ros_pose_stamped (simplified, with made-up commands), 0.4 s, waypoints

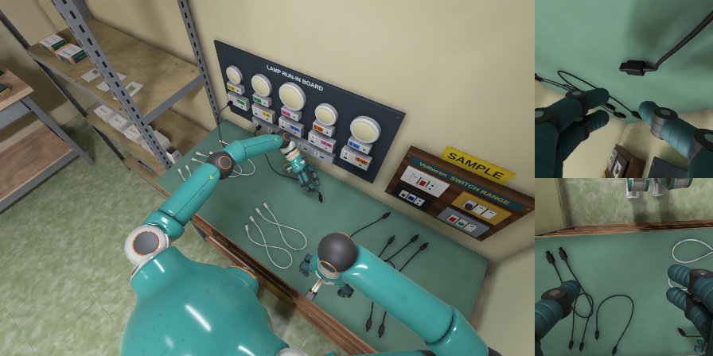R 284 -179 283, 0 0 -100, 0 100 0, 80, tips 0 -49 146, 12 47 146, -12 47 146. L 640 51 72, -10 -78 -62, 92 16 -35, 26, tips 0 22 146, 12 -21 146, -12 -21 147. Base. Camera 96 -203 1024, 40 38 -83, 61 -79 -7
right_pose: {position: {x: 0.2839, y: -0.1786, z: 0.2826}, orientation: {x: 0.000, y: 1.000, z: 0.000, w: 0.002}}
right_gripper: {position: 0.0797}
right_thumb: {thumb_x: 0.0000, thumb_y: -0.0493, thumb_z: 0.1458}
right_index: {index_x: 0.0115, index_y: 0.0475, index_z: 0.1464}
right_middle: {middle_x: -0.0115, middle_y: 0.0475, middle_z: 0.1464}
left_pose: {position: {x: 0.6401, y: 0.0514, z: 0.0720}, orientation: {x: 0.523, y: 0.733, z: -0.383, w: 0.206}}
left_gripper: {position: 0.0264}
left_thumb: {thumb_x: 0.0000, thumb_y: 0.0223, thumb_z: 0.1455}
left_index: {index_x: 0.0115, index_y: -0.0212, index_z: 0.1465}
left_middle: {middle_x: -0.0115, middle_y: -0.0212, middle_z: 0.1469}
base: {forward: 0.0000, left: 0.0000, turn_left: 0.000}

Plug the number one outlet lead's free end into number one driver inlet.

right_pose: {position: {x: 0.2839, y: -0.1784, z: 0.2826}, orientation: {x: 0.000, y: 1.000, z: 0.000, w: 0.002}}
right_gripper: {position: 0.0800}
right_thumb: {thumb_x: 0.0000, thumb_y: -0.0494, thumb_z: 0.1458}
right_index: {index_x: 0.0115, index_y: 0.0482, index_z: 0.1464}
right_middle: {middle_x: -0.0115, middle_y: 0.0482, middle_z: 0.1464}
left_pose: {position: {x: 0.6404, y: 0.0190, z: 0.0275}, orientation: {x: 0.515, y: 0.738, z: -0.381, w: 0.211}}
left_gripper: {position: 0.0301}
left_thumb: {thumb_x: 0.0000, thumb_y: 0.0243, thumb_z: 0.1455}
left_index: {index_x: 0.0115, index_y: -0.0234, index_z: 0.1465}
left_middle: {middle_x: -0.0115, middle_y: -0.0233, middle_z: 0.1469}
base: {forward: 0.0001, left: 0.0000, turn_left: 0.000}
